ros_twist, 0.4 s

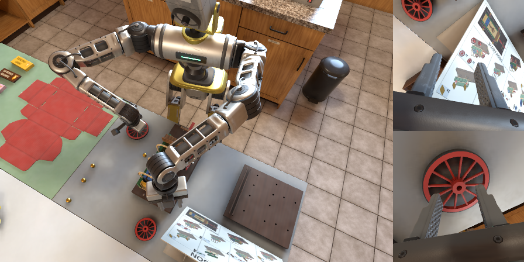R 283 -231 42, -22 -18 -96, -32 -91 25, 46. L 616 56 236, 24 10 -97, -38 92 0, 46. Base. Camera 721 146 953, -47 -9 -88, -22 97 2

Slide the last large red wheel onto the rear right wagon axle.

right_twist: {linear: {x: -0.026, y: -0.014, z: -0.021}, angular: {x: 0.29, y: -0.50, z: -0.66}}
right_gripper: {position: 0.046}
left_twist: {linear: {x: 0.000, y: 0.000, z: 0.000}, angular: {x: 0.00, y: 0.00, z: 0.00}}
left_gripper: {position: 0.046}
cmd_vel: {linear: {x: 0.000, y: 0.000}, angular: {z: 0.000}}
